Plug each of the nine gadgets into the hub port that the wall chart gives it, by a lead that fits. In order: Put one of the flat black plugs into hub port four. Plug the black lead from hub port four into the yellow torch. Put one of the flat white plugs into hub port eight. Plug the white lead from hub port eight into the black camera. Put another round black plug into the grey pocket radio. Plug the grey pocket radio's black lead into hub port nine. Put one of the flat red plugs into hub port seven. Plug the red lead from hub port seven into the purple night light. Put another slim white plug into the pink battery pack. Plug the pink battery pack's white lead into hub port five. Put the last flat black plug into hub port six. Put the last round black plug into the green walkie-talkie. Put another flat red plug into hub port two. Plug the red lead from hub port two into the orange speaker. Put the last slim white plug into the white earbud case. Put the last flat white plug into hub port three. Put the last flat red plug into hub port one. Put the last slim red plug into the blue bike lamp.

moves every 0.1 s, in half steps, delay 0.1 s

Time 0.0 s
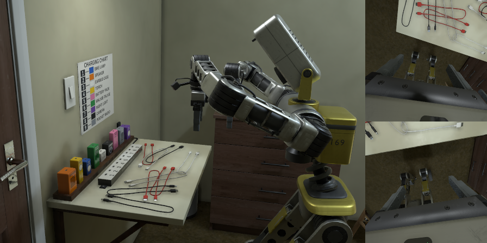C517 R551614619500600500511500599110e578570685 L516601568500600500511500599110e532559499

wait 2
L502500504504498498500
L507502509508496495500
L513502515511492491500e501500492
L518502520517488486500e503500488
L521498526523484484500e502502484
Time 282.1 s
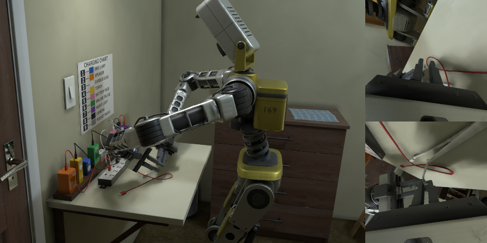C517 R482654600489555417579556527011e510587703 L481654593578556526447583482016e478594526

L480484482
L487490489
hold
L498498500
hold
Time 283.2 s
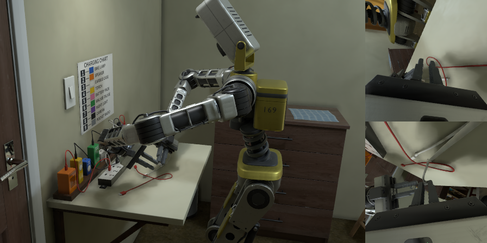C517 R482651600488556418579555527011e509582702 L477649588578559523442581490018e478591523

R487400495519512490500 L486468463527542526500
R487396495523516490500 L489468465525540526500
R485386495527518487500e532338435 L488466463527542528500e509468471
R483374494529520485500e550366451 L486464459531546529504e513466465
R481366494531522485500e553400467 L486464459531548529500
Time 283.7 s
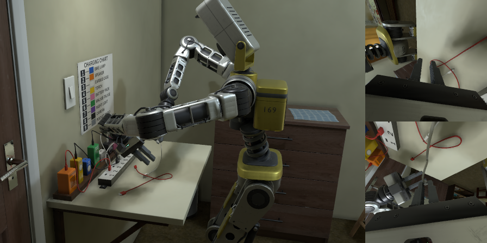C517 R479625599484571431586544525011e509540689 L474641578568572512429562533021e480584516

R481364494531524485500e544432476 L486464459531548529500
R479364494531524485500 L486464457531548529500
R481366494531522485500e526456457 L486464457531548529500
R485368493531522485500e515464446 L486468455531548529500
R488370497531522485500 L484472453531548529500
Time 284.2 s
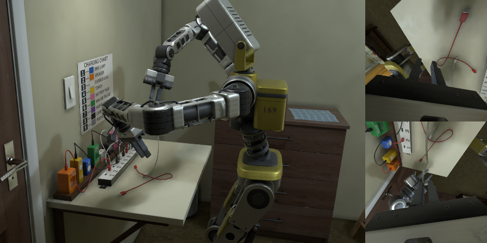C517 R474589597484589457595525516011e520521679 L470631567550586509441527576025e486577505

R503376510531522483500e510474441 L484472453531548529500
R525386526531522483500 L483474451531548529500
R547396550531522485500 L483474451531546529500
R562408564531522485500e533476489 L485474453531546529500
R557436567529520485500e524486500 L486474455531546529500
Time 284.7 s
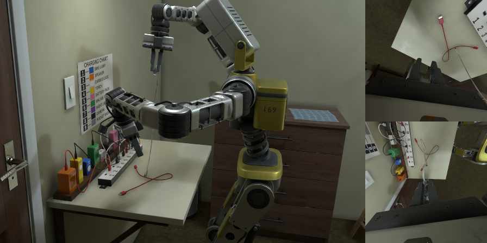C517 R477556602491599486600509500011e526513666 L466624554530594517478489597025e498575492

R536470561525516488500 L484476455529544527500
R502526546517510490500 L487482465522536522500
R471580533 L492488477515524515500
R448612525e462530522 L495494490507512507500
R440622522500498500500e457534516 L498498496
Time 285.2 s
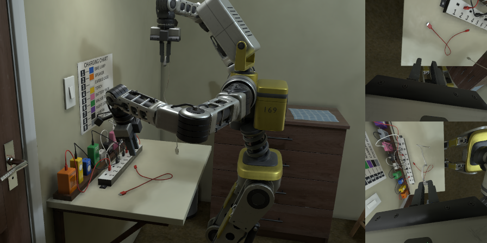C517 R483555615499600505599501489011e527513669 L463618544517594531517466593025e510574484

R435620518502490502500e451540509
R431614519504478504500e448548503
R423606519507462505500e447554497
R417602518507448507500e447558495
R415598518509442507500e449560491
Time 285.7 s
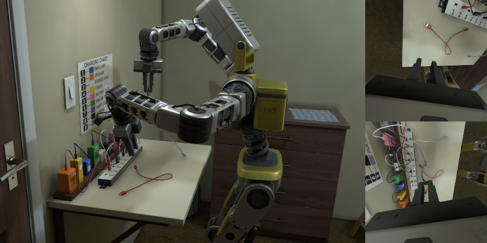C517 R465586621497600508600502505011e514524671 L462618543517594531518466592025e511574484

R413598518509440509500e453564488
R413598518509440509500e457568488
R413596518509440509500e461570488
R413596518509440509500e462576485
R414596520509440509500e466580485
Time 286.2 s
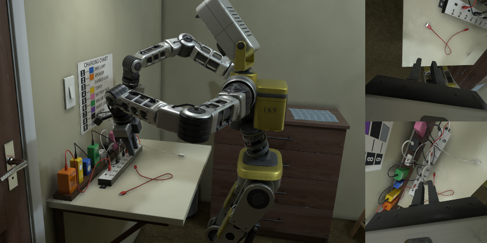C517 R442612625486598511583506555011e501542668 L462618543517594531518466592025e511574484

R415592518509440507500e472582479
R417582518511440509500
R425566515511442509500
R435548512509446509500
R453530509507458507500
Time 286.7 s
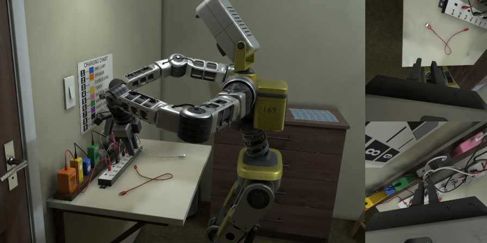C517 R421635630475596508542503591011e494564662 L462618543517594531518466592025e511574484

R469518507505470506500
R482508504502484502500
hold
hold
hold
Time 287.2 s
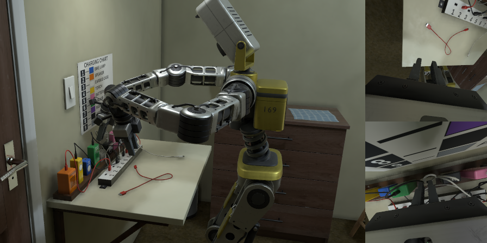C517 R413640631470595505519501598011e494572658 L462618543517594531518466592025e511574484

hold
hold
hold
hold
R500494500
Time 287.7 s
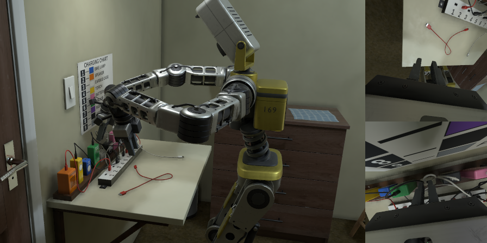C517 R413640631470595505520501598011e494572658 L462618543517594531518466592025e511574484

R502484500
R504472500
R506464497
R507462491
R511466485
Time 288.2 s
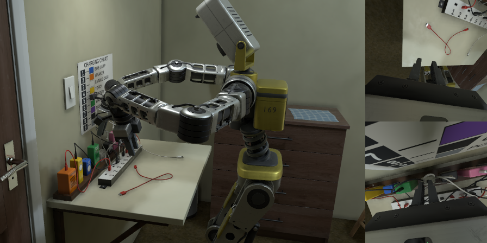C517 R414634631470595505520501598011e494568660 L462618543517594531518466592025e511574484

R512476477
R513486471e503482490
R511492473e503484488
R508496481
R503498492
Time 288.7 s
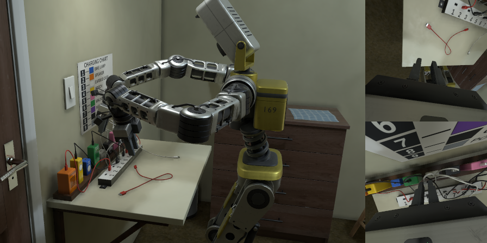C517 R417629625470595505520501598011e494563659 L462618543517594531518466592025e511574484

hold
hold
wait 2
R500508500
R500516502
R500528502
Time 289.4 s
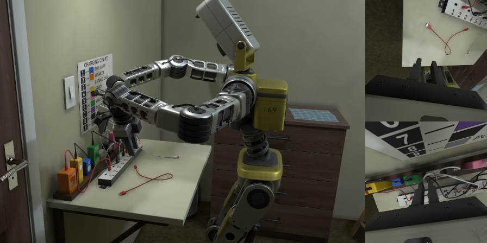C517 R418630624470595505520501598011e494563658 L462618543517594531518466592025e511574484

R498536502
R498544502
R498546502
R496544504
R493540509
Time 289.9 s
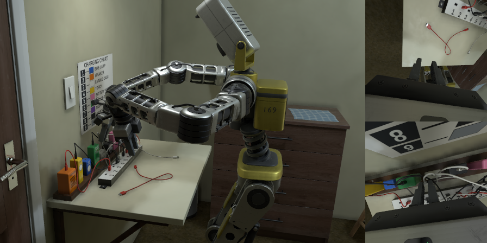C517 R417640625470595505520501598011e494569658 L462618543517594531518466592025e511574484

R485534513
R481526516502500500500
R483520514
R489518511
R493514507
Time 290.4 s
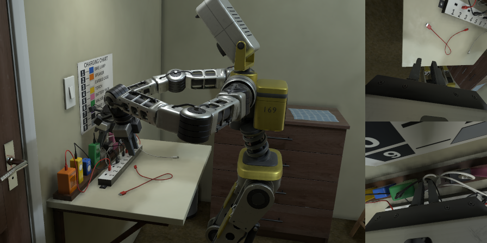C517 R414648628470595506520500598011e494577654 L462618543517594531518466592025e511574484

R496510502
hold
hold
hold
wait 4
R500496500
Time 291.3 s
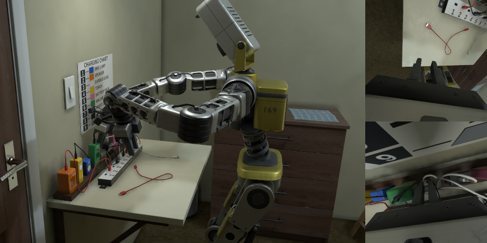C517 R413649629470595506520500598011e494580652 L462618543517594531518466592025e511574484

R500492500500500502500
R500492504503500514500
R503496508506500524500
R507498507507500527500e501464554
R507498505505500532500e502472546
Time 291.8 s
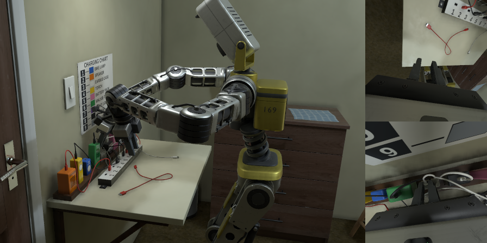C517 R413648630459591509520499598011e494574659 L462618544517594531518466592025e511574484

R507498507508500543500
R511500509509500547500
R510502503505498532500e501490512
R502504500e501510512
R498506500e501516510
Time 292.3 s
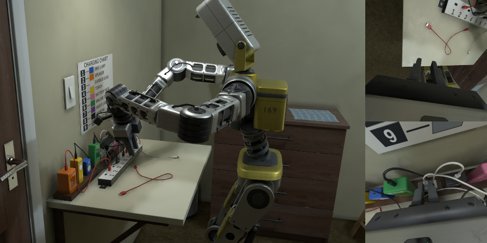C517 R415648631433573513519500598011e494567666 L462618543517594531518466592025e511574484

R498506500e501516508
R500506500e498516504 L500500500
R500510500e501516506
R500514502e501520508
R502520502e501522506
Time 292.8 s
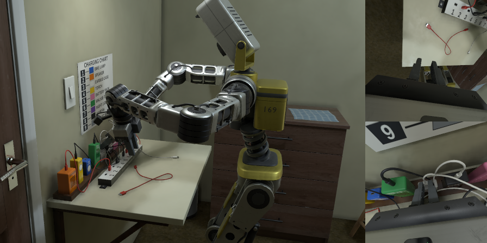C517 R415649631432572513519500598011e494571668 L462618543517594531518466592025e511574484

R504524502e500526504
R504530500e503528506
R504532500e500528500
R504532500e502526504
hold
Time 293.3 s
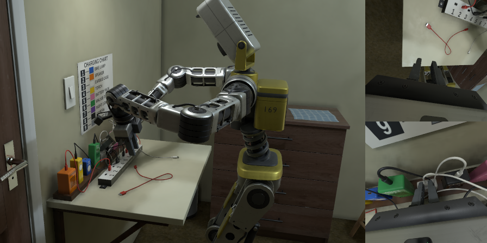C517 R415651631431571514519499598011e495576670 L463618543517594531518466592025e511574484

R506524499
R502514500
R500504500
R500502500
hold
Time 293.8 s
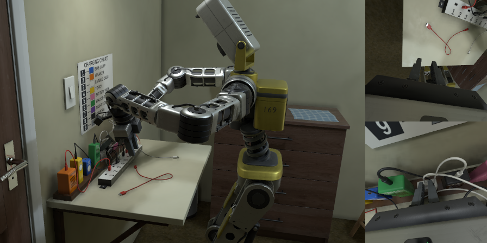C517 R415651631432572513519500598011e495577671 L462618543517594531518466592025e511574484

hold
hold
R500502500500500498510
hold
hold
hold
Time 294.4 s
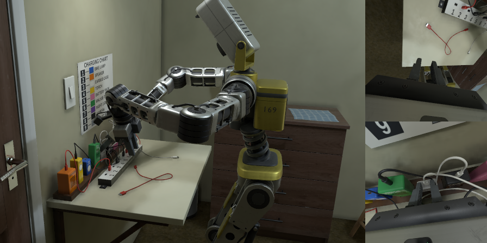C517 R415651631433573513519500598021e495576671 L462618543517594531518466592025e511574484

R502498502
R506492499
R514484499
R529472493
R545460490e506456522
R561452490
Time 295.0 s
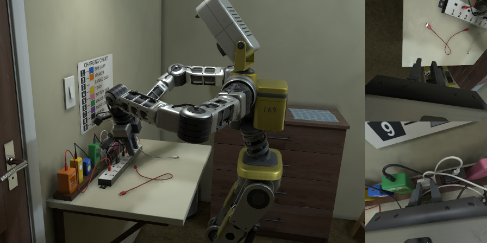C517 R419648630433573513519500598021e495573673 L462618544517594531518466592025e511574484

R571452491499500494503
R576466501500498478500
R576482513501494464500e518460537
R577498525499492450500e518470537
R577508531498492440505
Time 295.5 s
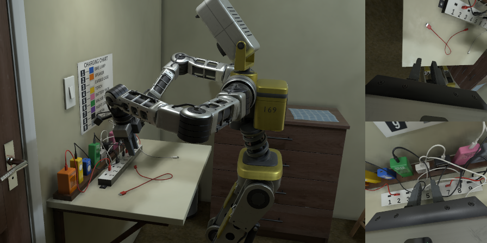C517 R437638630443581512517497599024e498561681 L462618543517594531518466592025e511574484

R577512533498490434500
R577514531498488434500
R575516531498488434500
R575520531498490434500
R575526531498490434500
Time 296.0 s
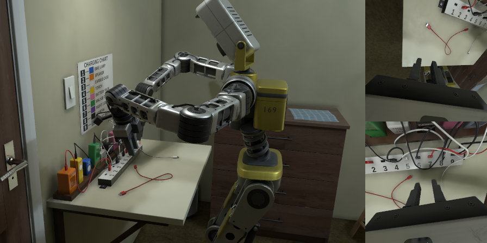C517 R458640639495600508504492600029e501562689 L462618544517594531518466592025e511574484

R573532533498490436500e491542491
R573534531498490436500e491546485
R571532531498490436500e492554483
R569534530498490440500e492560479
R563538526499490446500e496560476
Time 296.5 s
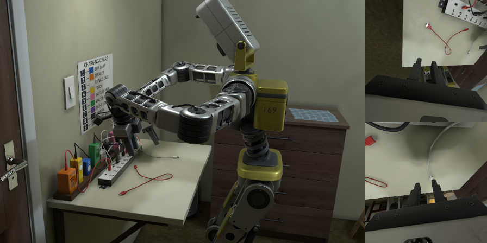C517 R477648647551586508491496599029e500574687 L462618543517594531518466592025e511574484

R550546519500494462500e498552478
R535550513500496480500e501546488
R521542506501498492500e503530494
R510528503
R502514500
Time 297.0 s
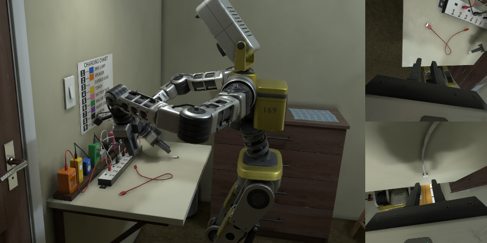C517 R489659652574567511485500599029e499587683 L462618543517594531518466592025e511574484

hold
R500500500
hold
hold
hold
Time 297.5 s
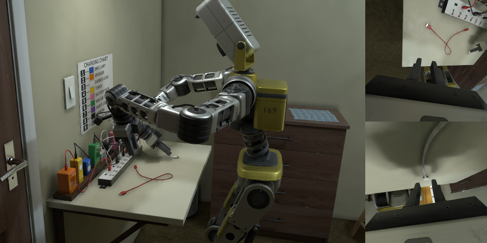C517 R489661652573567511485500599029e499588683 L462618543517594531518466592025e511574484

R504502502500502500500
R510506501500504500497
R516510502500504500500
R520514504498506500500
R520518504
R516518502500504500500
